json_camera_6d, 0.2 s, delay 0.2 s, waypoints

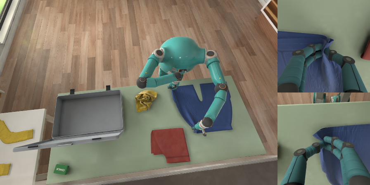R 329 -39 1367, 5 40 92, 99 -13 0, 0, tips 0 -5 142, 12 8 145, -12 8 144. L 506 318 1227, 3 43 90, -99 13 -3, 1, tips 0 8 143, 12 -10 144, -12 -10 145. Base. Camera 1269, 0 -42 -91
{"right": {"position": [0.329, -0.039, 1.367], "rotation": [-0.123, -0.908, 0.401, 0.991, -0.133, 0.004], "gripper": 0.000, "thumb": [0.000, -0.005, 0.142], "index": [0.012, 0.008, 0.145], "middle": [-0.012, 0.008, 0.144]}, "left": {"position": [0.506, 0.318, 1.227], "rotation": [0.130, 0.894, -0.430, -0.991, 0.130, -0.030], "gripper": 0.001, "thumb": [0.000, 0.008, 0.143], "index": [0.012, -0.010, 0.144], "middle": [-0.012, -0.010, 0.145]}, "base": [0.000, 0.000, 0.000]}

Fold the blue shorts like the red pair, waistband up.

{"right": {"position": [0.345, -0.057, 1.333], "rotation": [-0.124, -0.903, 0.412, 0.992, -0.127, 0.019], "gripper": 0.000, "thumb": [0.000, 0.013, 0.131], "index": [0.012, -0.008, 0.137], "middle": [-0.012, -0.008, 0.136]}, "left": {"position": [0.509, 0.313, 1.214], "rotation": [0.130, 0.895, -0.428, -0.991, 0.126, -0.038], "gripper": 0.000, "thumb": [0.000, -0.012, 0.131], "index": [0.012, 0.006, 0.137], "middle": [-0.012, 0.007, 0.137]}, "base": [0.000, 0.000, 0.000]}
